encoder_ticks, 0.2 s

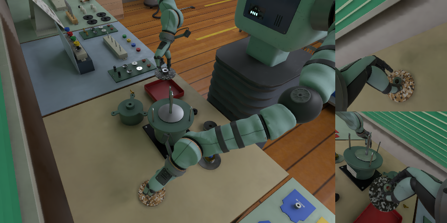R joints 53 78 -78 133 42 -49 102, 372 -182 182, -5 31 -95, 98 17 0, 12, tips 13 22 104, 13 56 105, 5 38 54. L joints 60 27 -79 46 51 -36 93, 645 168 47, 11 -29 -95, -94 -34 0, 25, tips 13 -14 105, 13 -66 105, 5 -36 63. Torso joints 355. Base. Camera 761 421 686, -38 -57 -73, -84 55 2
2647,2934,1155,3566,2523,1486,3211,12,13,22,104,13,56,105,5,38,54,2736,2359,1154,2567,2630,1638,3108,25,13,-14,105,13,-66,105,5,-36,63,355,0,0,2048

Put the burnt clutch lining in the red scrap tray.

2549,2958,1156,3533,2408,1573,3192,0,14,30,102,14,48,103,5,38,54,2738,2356,1154,2561,2637,1638,3102,25,13,-13,105,13,-66,105,5,-36,63,355,0,0,2048
